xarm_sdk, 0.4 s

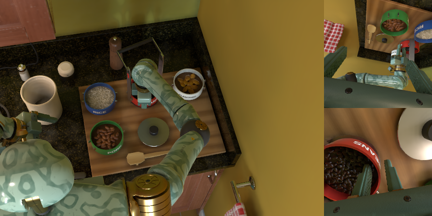R 512 -314 58, 0 -1 -100, -98 17 0, 25. L 326 0 256, 3 -71 -70, 100 4 1, 110. Base. Camera -253 -162 1489, 45 -13 -88, -18 -98 5
right.set_servo_cartesian([511.7, -313.8, 57.6, 179.9, -0.4, -99.9])
right.set_gripper_position(190)
left.set_servo_cartesian([325.7, -0.3, 256.2, 179.4, 45.4, 91.9])
left.set_gripper_position(850)
base.move(0.0, 0.0, 0.0)

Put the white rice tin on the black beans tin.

right.set_servo_cartesian([509.9, -313.2, 70.9, 179.9, -0.4, -100.0])
right.set_gripper_position(267)
left.set_servo_cartesian([325.5, -0.5, 256.2, 179.4, 45.4, 91.9])
base.move(0.1, 0.0, 0.0)
